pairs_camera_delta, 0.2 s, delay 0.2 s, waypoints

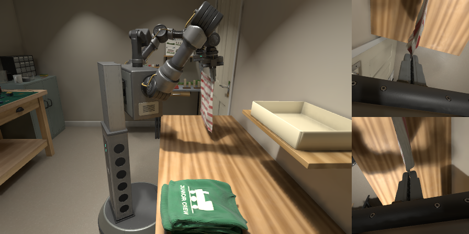R 211 -213 1090, 12 93 34, 99 -12 -1, 3. L 197 -359 1484, 11 93 34, -99 12 1, 3. Base. Camera 566, 2 -94 -34

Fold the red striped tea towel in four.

R: position x=+1 y=-5 z=+14 rotation rx=+0.0 ry=+0.0 rz=+0.5 grip=+1 | L: position x=-11 y=-5 z=+14 rotation rx=+0.5 ry=+0.6 rz=-0.2 grip=-3 | base forward=+0 left=+0 turn_left=-2.0
